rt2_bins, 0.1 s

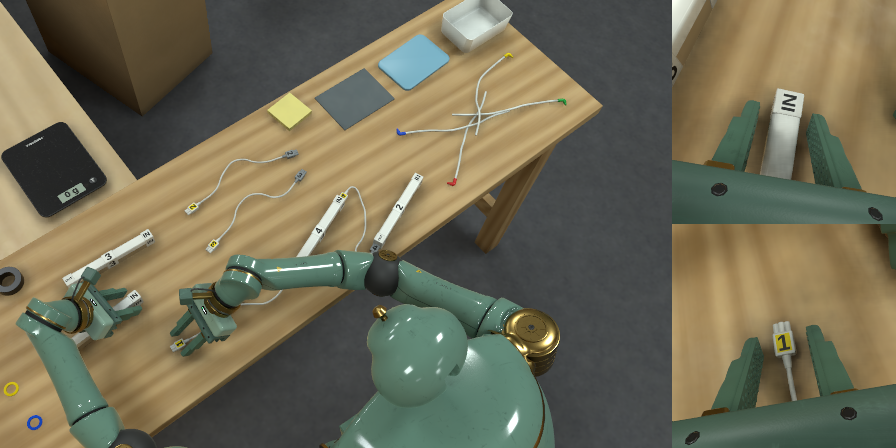R 562 284 16, 3 72 -70, 100 -4 0, 38. L 692 337 24, 10 -68 -73, -99 -15 0, 41. Camera 53 352 1414, 36 -30 -88, -56 -82 6

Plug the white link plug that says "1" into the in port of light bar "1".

0 128 128 128 128 128 128 246 128 128 128 128 128 128 236
